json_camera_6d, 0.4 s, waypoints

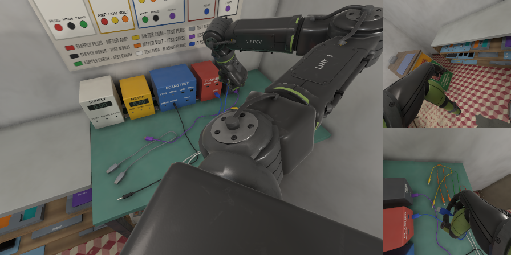R 138 -160 678, -18 37 91, 94 34 5, 4, tips 18 33 106, 18 59 108, 6 45 62, -11 43 56, -22 42 50. L -415 399 75, 0 65 76, 92 30 -26, 96, tips 15 12 123, 21 -106 124, 4 -106 125, -13 -107 122, -28 -104 102. Base. Head -67 50. Camera 575, 0 -65 -76
{"right": {"position": [0.138, -0.160, 0.678], "rotation": [0.293, -0.865, 0.406, 0.938, 0.342, 0.051], "gripper": 0.004, "thumb": [0.018, 0.033, 0.106], "index": [0.018, 0.059, 0.108], "middle": [0.006, 0.045, 0.062], "ring": [-0.011, 0.043, 0.056], "little": [-0.022, 0.042, 0.050]}, "left": {"position": [-0.415, 0.399, 0.075], "rotation": [0.395, -0.701, 0.594, 0.919, 0.299, -0.258], "gripper": 0.096, "thumb": [0.015, 0.012, 0.123], "index": [0.021, -0.106, 0.124], "middle": [0.004, -0.106, 0.125], "ring": [-0.013, -0.107, 0.122], "little": [-0.028, -0.104, 0.102]}, "base": [0.000, 0.000, 0.000], "head": [-1.166, 0.864]}

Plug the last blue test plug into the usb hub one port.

{"right": {"position": [0.193, -0.179, 0.738], "rotation": [-0.104, -0.946, 0.306, 0.986, -0.058, 0.158], "gripper": 0.000, "thumb": [0.020, 0.052, 0.095], "index": [0.023, 0.039, 0.093], "middle": [0.006, 0.045, 0.063], "ring": [-0.011, 0.043, 0.056], "little": [-0.022, 0.042, 0.050]}, "left": {"position": [-0.415, 0.399, 0.075], "rotation": [0.395, -0.701, 0.594, 0.919, 0.298, -0.259], "gripper": 0.096, "thumb": [0.015, 0.012, 0.123], "index": [0.021, -0.106, 0.124], "middle": [0.004, -0.106, 0.125], "ring": [-0.013, -0.107, 0.122], "little": [-0.028, -0.104, 0.102]}, "base": [0.000, 0.000, 0.000], "head": [-1.165, 0.864]}
